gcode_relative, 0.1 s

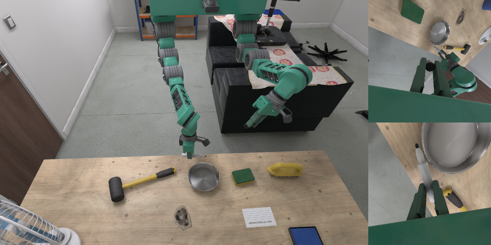R 664 -114 71, 9 3 -100, 99 -13 9, 17. L 671 127 292, 8 -46 -88, 32 -83 46, 17. Base. Camera 1216 -149 908, -68 1 -73, 3 100 -1

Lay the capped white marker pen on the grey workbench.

T1 G91 G1 X-2.7 Y13.3 Z14.5 A2.5 B-4.2 C-3.8 S0.0
T2 G91 G1 X0.9 Y1.2 Z1.2 A0.0 B0.0 C0.0 S0.0
